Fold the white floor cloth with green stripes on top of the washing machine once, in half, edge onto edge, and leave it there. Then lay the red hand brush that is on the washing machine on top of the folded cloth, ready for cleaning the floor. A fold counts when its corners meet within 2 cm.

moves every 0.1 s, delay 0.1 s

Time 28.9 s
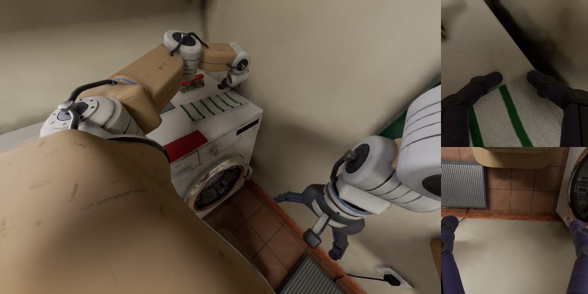C550 R548594269500600500440500580126t500426646i500574647e581515230 L511598437489562578599500514027t500522646i500478647e475534355

L472488476497506500500
L463488470496508499500
L460491468495510499500
L458495467494512500500
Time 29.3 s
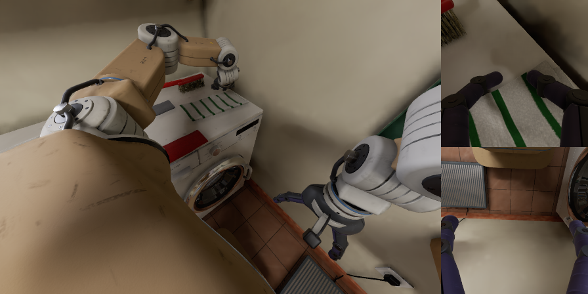C550 R548594269500600499440500580126t500426646i500574647e581515230 L500594428496565576600500505027t500522646i500478647e450530357

L458498467493513501500
L460500467493512501500
L461502467493511500500
L468508474495508500500
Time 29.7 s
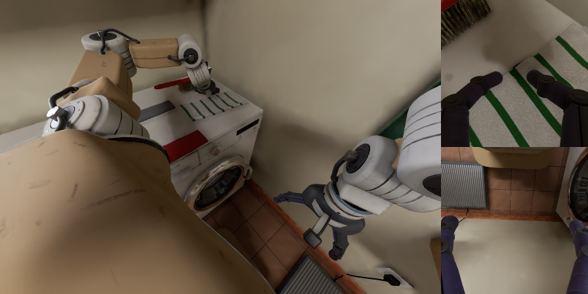C550 R548595269500600499440500580126t500426646i500574647e582515230 L484595416507571570599501489027t500522646i500478647e428534351

L476513481497504501500
L488513489
L495511495
L499508498
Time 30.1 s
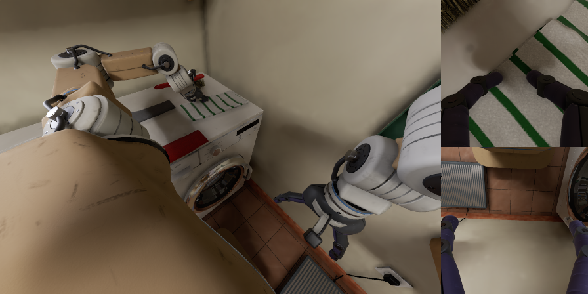C550 R548595270500600499440500580126t500426646i500574647e582515230 L475600408512574566598501481027t500522646i500478647e415539344

L500505498
L501501495
L502501492
L502501489t500501501
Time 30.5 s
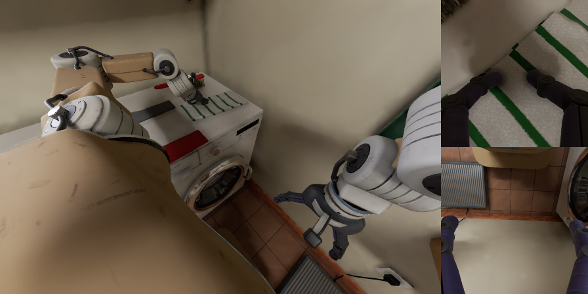C550 R548595270500600500440500580126t500426646i500574647e582515231 L475602407512574566598501481027t500522645i500478646e415539344

L501501487
L498501485
L495501485
L492501487
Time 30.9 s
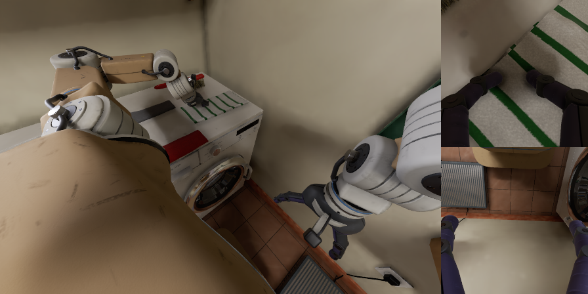C550 R548595270500600499440500580126t500426646i500574647e582515231 L475602403512574566598500481027t500522646i500478646e414540344

L492501490
L493501492t500501500
L494499494
L496495496e498505499
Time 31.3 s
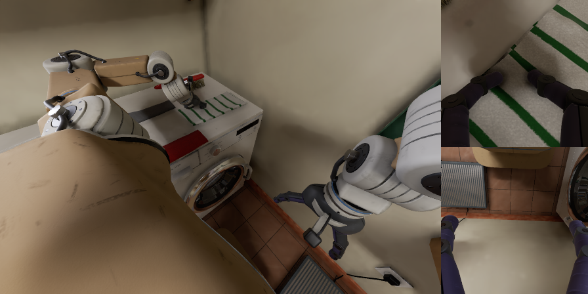C550 R548595270500600499440500580126t500426646i500574647e582515231 L472602400512574566598500481028t500523646i500479646e411541341

L500489499t500499500i500499501e503502502
L508482506
L515479513500500500500
L523484521501498500500
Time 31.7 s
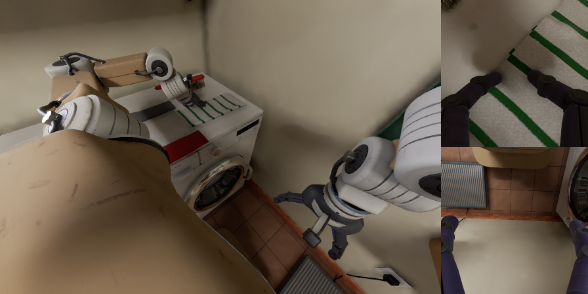C550 R549595270500600499440500580126t500426646i500574647e582516231 L474598401512574566598501481029t500523646i500478647e415540344

L529489527503495500500
L532493529505493499500i500500499e543483524
L533494529506491499500e549488522
L533496528506491499500e552489519
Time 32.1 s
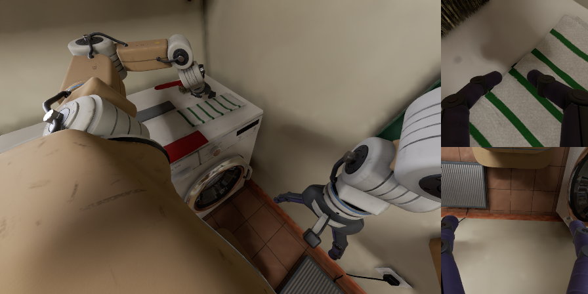C550 R548595270500600500440500580126t500426646i500574647e582515230 L486594413507571570599501489028t500523646i500478647e432532353

L535498527506492500500e554493514
L535500527506493500500e554496509
L533502525505494500500
L529501521504495500500
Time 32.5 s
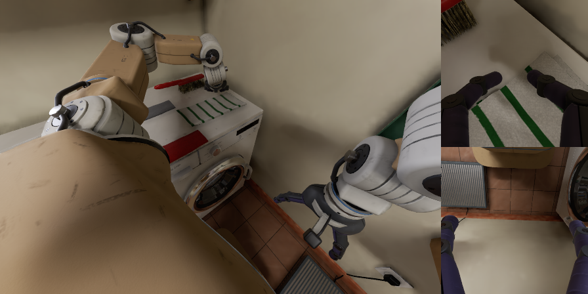C550 R548594269500600500440500580126t500426646i500574647e582515230 L501594426499566575600501501028t500523646i500478646e455529357

L522501516503496500500
L512500508
hold
hold
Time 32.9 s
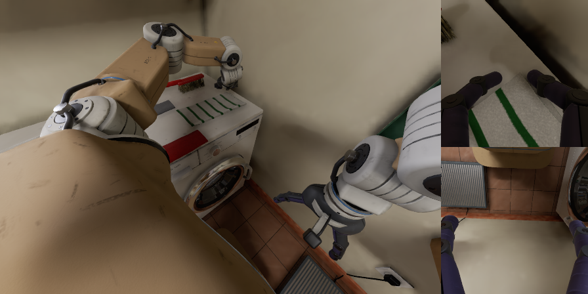C550 R548594269500600500440500580126t500426646i500574647e581515230 L508595432495564577600501506028t500523646i500478646e464530357

hold
L502505500501499500500
L505511501501497500500
L505513501
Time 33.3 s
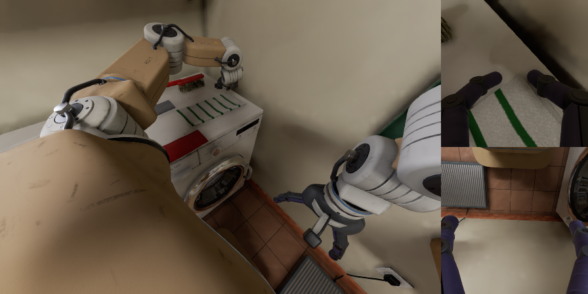C550 R548594269500600500440500580126t500426646i500574647e582515230 L509597432494563578600501507028t500523646i500478646e467532357

L503512500500499500500
L500509499
L500505498
L500502498
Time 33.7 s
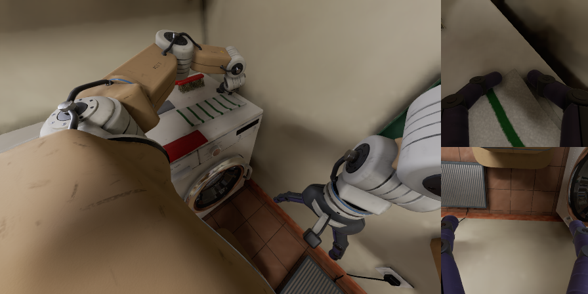C550 R548594269500600500440500580126t500426646i500574647e581515230 L510602433493563577600501509028t500523646i500478646e469534356

L499502498
hold
hold
L501501498t500495500i500504500
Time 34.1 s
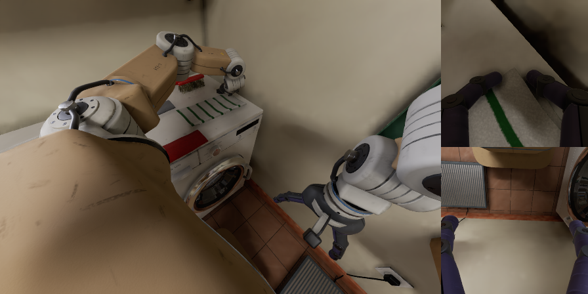C550 R548594270500600500440500580126t500426646i500574647e581515231 L510602433493562578600500509028t500522646i500478646e469535357

L503501499
L504501500i500504500
L504501500t500497500i500505500
L505501501t500496499i500507498
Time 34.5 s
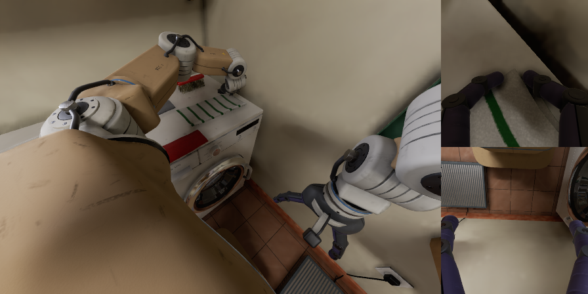C550 R548594270500600500440500580126t500426646i500574647e581515231 L512602433493563578600500509020t500517646i500480646e471535357

L505501501t500486494i500524490
Lt500478489i500536481
Lt500482492i500527486
Lt500490497i500513495
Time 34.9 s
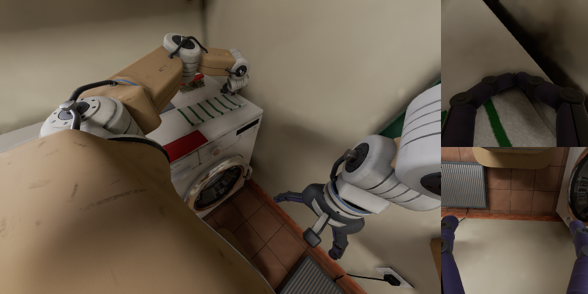C550 R548594270500600499440500580126t500426646i500574647e581515231 L514603434493563577600500509000t500507642i500496641e474536356

Lt500495499i500506499
L499498498t500499501i500501501
L499494499t500500501i500500501
L499490499t500500501i500499501
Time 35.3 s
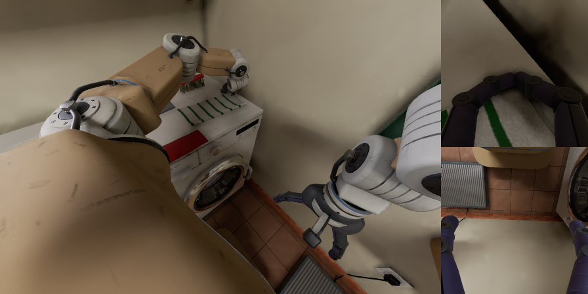C550 R548594270500600500440500580126t500426646i500574647e581515231 L514602434493563577600501508000t500507644i500494643e473535356

L499491498t500500501i500498502
Lt500508502i500491503
L499497498
Lt500507501
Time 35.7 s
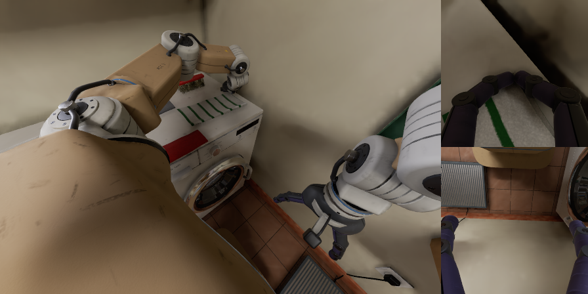C550 R548594269500600500440500580126t500426646i500574647e581515230 L514600434493563577600501508005t500512646i500489646e473534356

hold
hold
Le499508500
Le495515501
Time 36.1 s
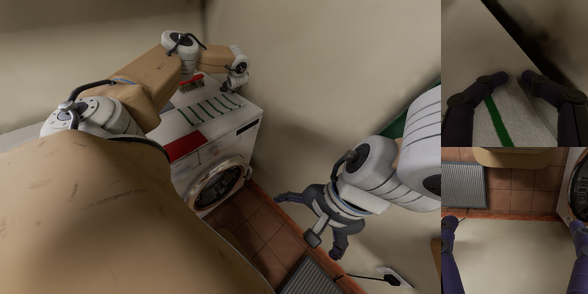C550 R548594269500600500440500580126t500426646i500574647e581515230 L514600434493563577600501508014t500516646i500485647e473534356

Le495517500
Le495517500
L500497498e495516500
Le496517499
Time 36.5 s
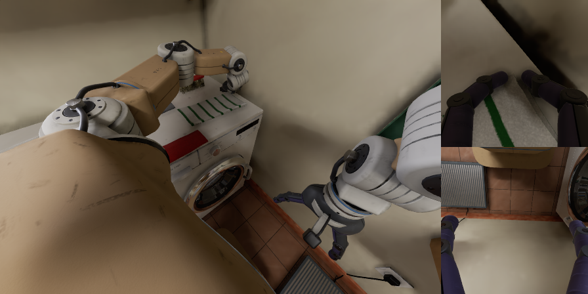C550 R548595269500600500440500580126t500426646i500574647e581515230 L514601434493563577600501509014t500516646i500485647e469542356

Le496517499
L499498499e496518498
Le496518498
L498495498t500505500i500494500e495515498
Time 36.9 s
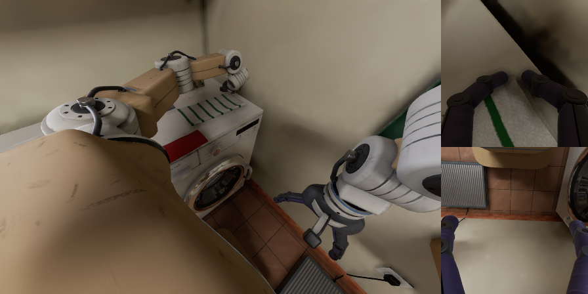C550 R548594269500600500440500580126t500426646i500574647e581515230 L514601434493563577600501509014t500516646i500485647e466549356

L491482499501503500500t500517500i500482500e483504502
L481469500502508500500t500523500i500476500
L471463501502513500500
L463462502501516499500
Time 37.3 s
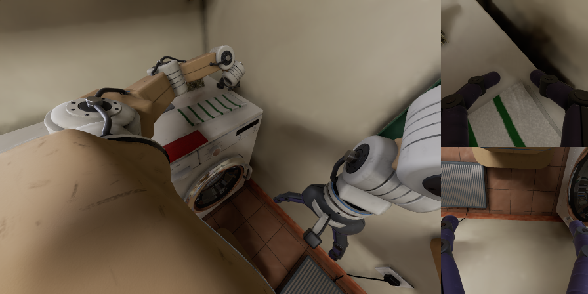C550 R548595269500600499440500580126t500426646i500574647e581515230 L510594434497562578600501503043t500531647i500471647e459549356

L459467503501517499500
L457471503502518500500
L458476503502519500500t500501500
L459480503502519499500
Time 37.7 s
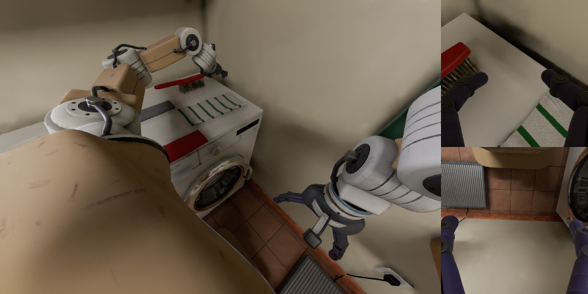C550 R548594269500600499440500580126t500426646i500574647e582515230 L492580437519560578597501476063t500540646i500460647e428539351

L464485503502516499500
L471490502501513499500
L473493502501512499500
L473496502501511499500e486485488
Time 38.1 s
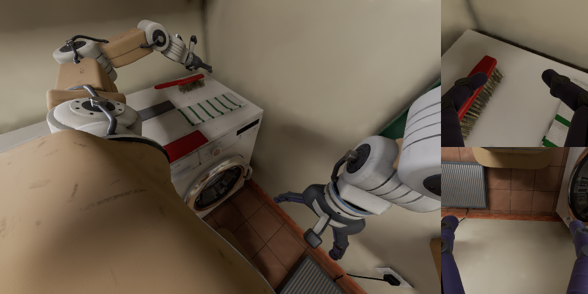C550 R548595270500600500440500580126t500426646i500574647e582515230 L478575439537558573589501455063t500541646i500460647e415534344

L473497502501512499500e491474490
L474498502502513499500e497473494
L474501501502514499500e501484498
L469504502502514499500e504492502
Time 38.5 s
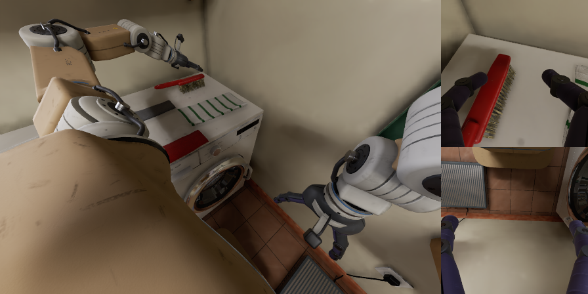C550 R548595269500600500440500580126t500426646i500574647e582515230 L467575440550556566580501440064t500541646i500460647e413524340

L471507502501513499500e506504506
L476508501501511499500e508511509
L485506499501507499500
L493502498
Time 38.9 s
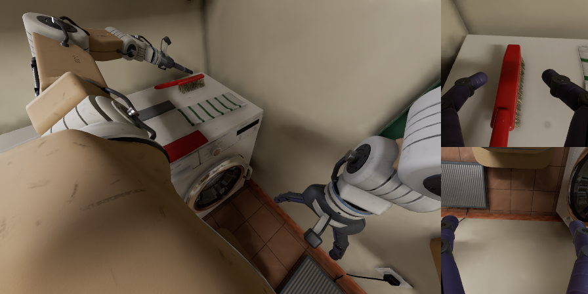C550 R549595270500600500440500580126t500426646i500574647e582515230 L457578442560555558569500428064t500541646i500460647e414525342

L499498497500501500500
L500498497
hold
hold
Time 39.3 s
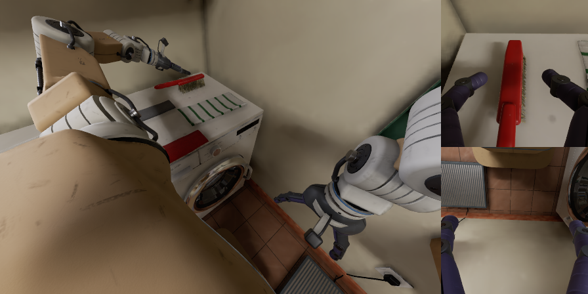C550 R549594269500600500440500580126t500426646i500574647e582515230 L455578442562555556567501426064t500541646i500460647e415526343

hold
hold
L501497496
hold
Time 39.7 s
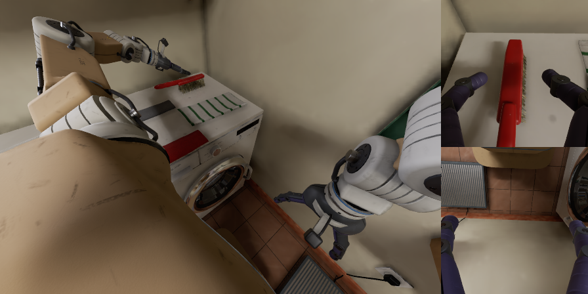C550 R549594269500600499440500580126t500426646i500574647e582515230 L455579442562555556567500426064t500541646i500460647e415526342

L500498497
hold
hold
L498505500
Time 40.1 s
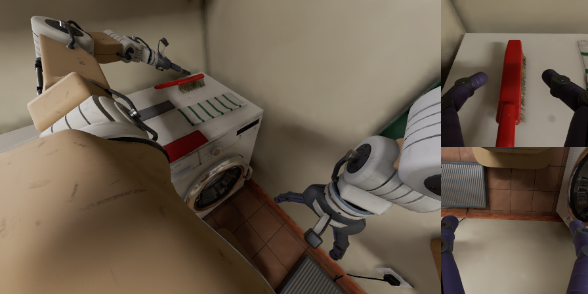C550 R549594269500600499440500580126t500426646i500574647e582515230 L455578441562555556567500426064t500541646i500460647e415526342

L496513503
L496518502
L498521499
L500517497
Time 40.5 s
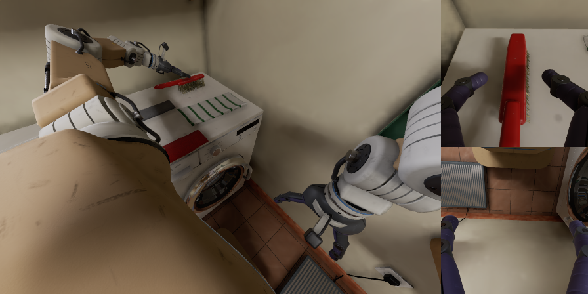C550 R549594269500600499440500580126t500426646i500574647e582515230 L454585443562555556567500426064t500541646i500460647e417532345

L500513497
L500506497
hold
hold
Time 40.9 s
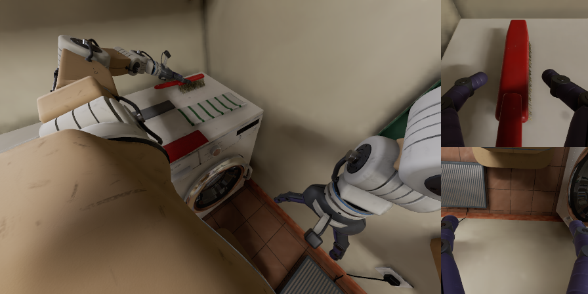C550 R549594269500600500440500580126t500426646i500574647e582515230 L454590443562555556567500426064t500541646i500460647e418534345

hold
hold
hold
L499497495
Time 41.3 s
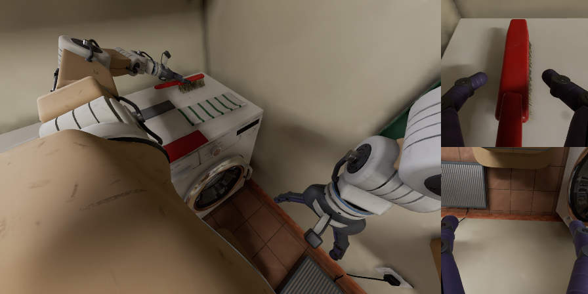C550 R549594269500600500440500580126t500426646i500574647e582515230 L454590443562555556567500426064t500541646i500460647e418535345

hold
hold
hold
Lt500494500i500506500
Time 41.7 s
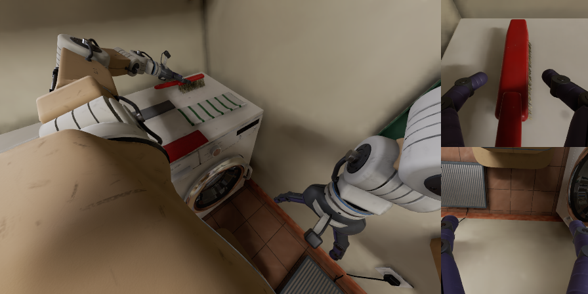C550 R549594269500600500440500580126t500426646i500574647e582515230 L454590443562555556567500426064t500541646i500460647e417534345

Lt500488500i500512500
Lt500488500i500512500
Lt500488500i500512500
Lt500487500i500512500
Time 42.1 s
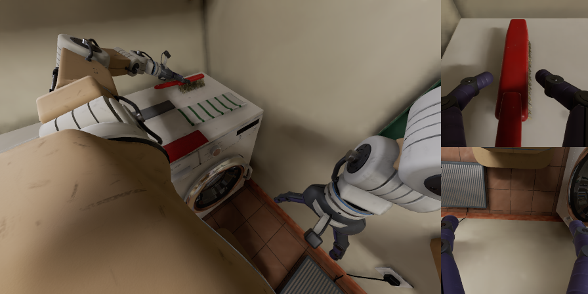C550 R549594269500600499440500580126t500426646i500574647e582515230 L454590443562555556567500426045t500531646i500469647e417534345

Lt500496499i500505499
Lt500488495i500519493
Lt500478489i500535483
Lt500470485i500543476
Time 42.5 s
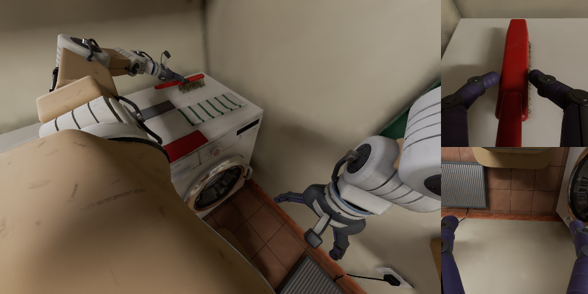C550 R549594269500600500440500580126t500426646i500574647e582515230 L454590443562555556567500426031t500524646i500476647e417534345

Lt500471486i500541477
Lt500476490i500535483
Lt500483494i500527489
Lt500488496i500524491
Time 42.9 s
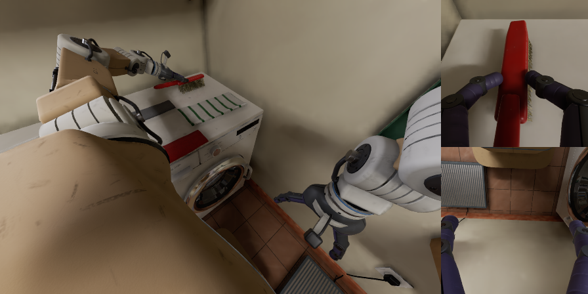C550 R549594269500600500440500580126t500426646i500574647e582515230 L454590443562555556567501426024t500519644i500478646e417534345

L500497496t500483493i500530486
L502487495t500480492i500534483e502489500
L506474491t500478491i500536482e502474499
L518468482501501500500t500477490i500538480
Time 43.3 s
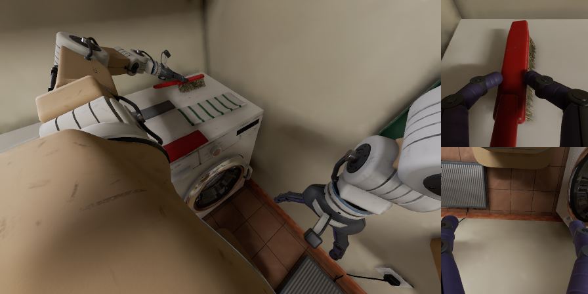C550 R549594269500600499440501580126t500426646i500574647e582515230 L454587442562555556567500426024t500519644i500478646e418528345

L529470471501502499500t500477489i500540477
L535479465500503499500t500477488i500543474
L537488464500503500500t500477489
L539495463500503500500
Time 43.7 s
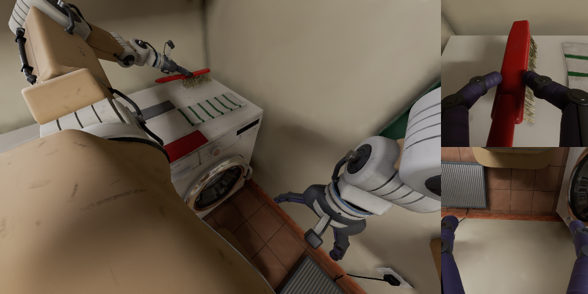C550 R549595269500600499440500580126t500426646i500574647e582515230 L467577431563555555566501424023t500517644i500477647e418510339

L540498463500503500500
L539502463500504500500
L537506465499504500500
L532509469499503499500
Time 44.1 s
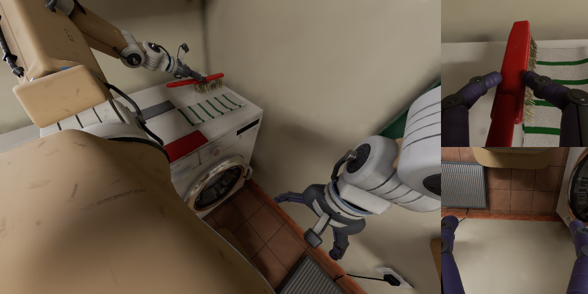C550 R548595269500600499440500580126t500426646i500574647e582515230 L483578416565555553563501422023t500517644i500477647e420504337

L528510473500502499500
L519512481
L512513487500501500500
L506508493
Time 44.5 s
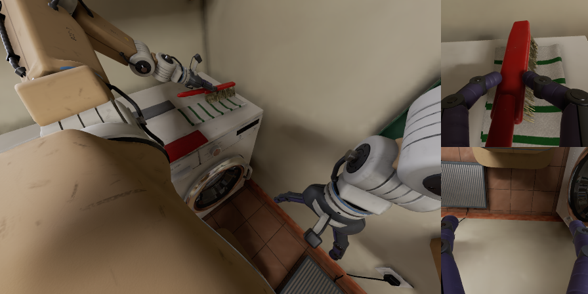C550 R548594270500600499440500580126t500426646i500574647e582515230 L494584406566555551561501421023t500517644i500477647e420506339

hold
hold
L499497498
L499498498501500500500
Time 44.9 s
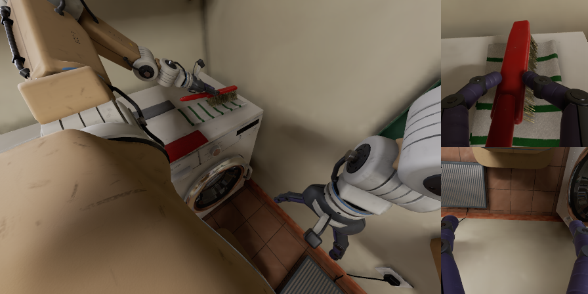C550 R548594269500600500440500580126t500426646i500574647e582515230 L495586405566555551561501420023t500517644i500477647e421507340

L500501497505500503500
L501503497508500506500
L502504497508500507500t500478490i500543473
L501504497507500505500
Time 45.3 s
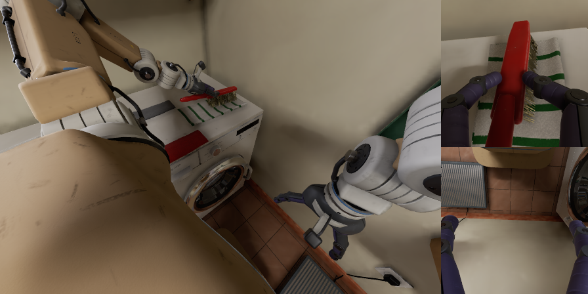C550 R548595269500600499440500580126t500426646i500574647e582515230 L495587405564554554560508421023t500517644i500477647e421507340

L500502497
L499501498501500501500
L500500498
hold
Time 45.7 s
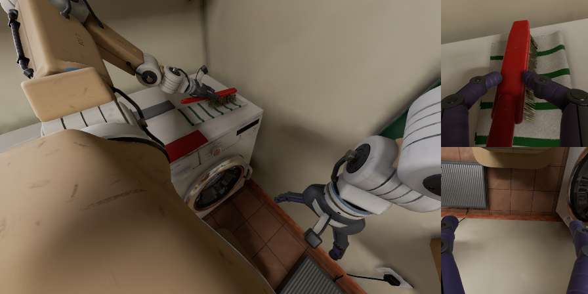C550 R548594269500600499440500580126t500426646i500574647e582515230 L495589405561554558560516421023t500517644i500478647e422508341

hold
hold
L499499499t500489496i500525490
Lt500501500i500501500
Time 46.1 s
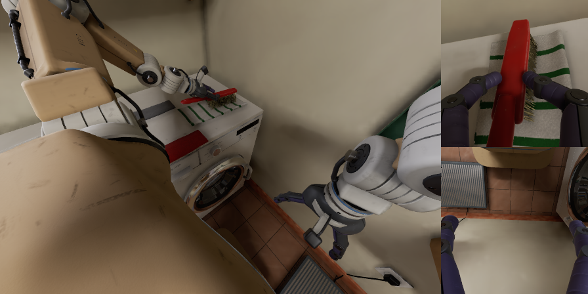C550 R548595270500600500440500580126t500426646i500574647e582515230 L495589405561554558560516421023t500517644i500477647e422509341

Lt500502500i500498500
Lt500504500i500496500
Lt500512501i500489500
L500499498t500519502i500482499
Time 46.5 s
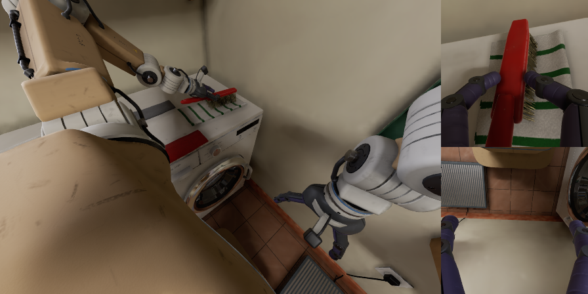C550 R548595270500600499440500580126t500426646i500574647e582515230 L495589405561554558560516421029t500521644i500475647e422509341

Li500485499
Li500493500
Lt500504500i500499500
hold
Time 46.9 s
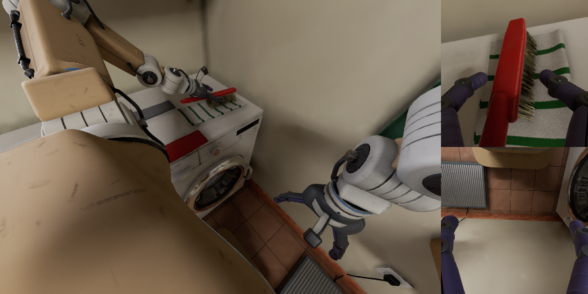C550 R548595270500600499440500580126t500426646i500574647e582515230 L495590405561554558560516421061t500538646i500460647e422509341

hold
hold
hold
L500498499
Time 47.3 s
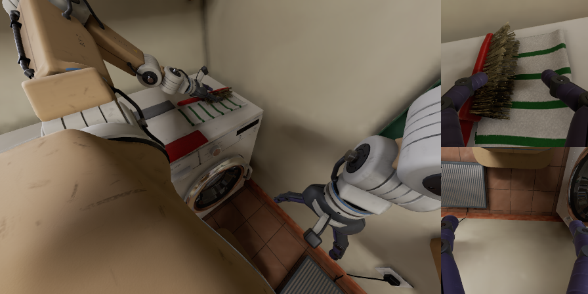C550 R548595270500600500440500580126t500426646i500574647e582515230 L495590405561554558560516421062t500539646i500460647e422509341

L500498501
hold
hold
hold
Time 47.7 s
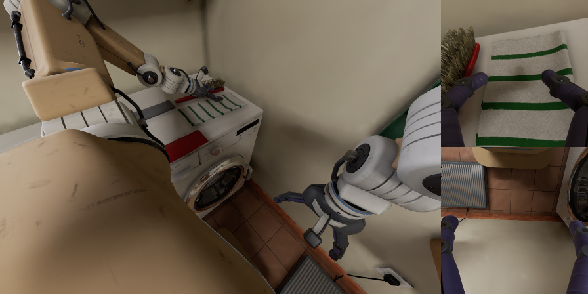C550 R548595270500600499440500580126t500426646i500574647e582515230 L495590405561554558560516421062t500539646i500460647e422509341

L500487498
L500475498
L499465498
L499460499
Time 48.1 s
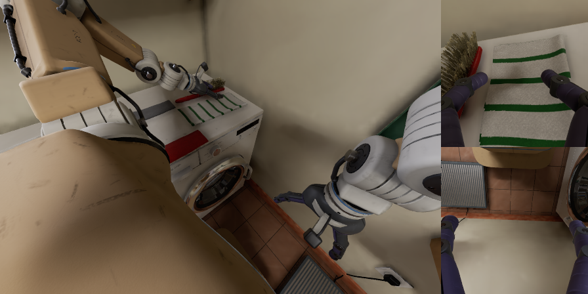C550 R548595270500600499440500580126t500426646i500574647e582515230 L495583405561554558560516421062t500539646i500460647e422502338

L500460498498500498500
L500463498496500497500
L499467499495500496500
L500470499495501496500
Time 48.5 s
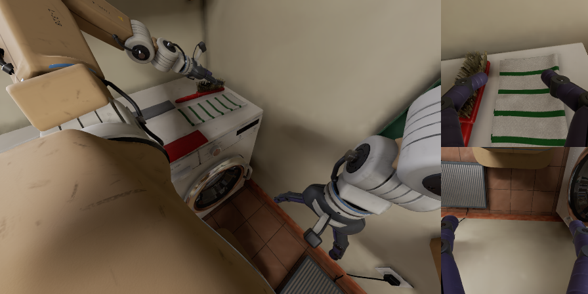C550 R548595270500600499440500580126t500426646i500574647e582515230 L495568405563554556560511421062t500539646i500460647e422493331

L500482499497500497500
L500493499499500499500
hold
hold
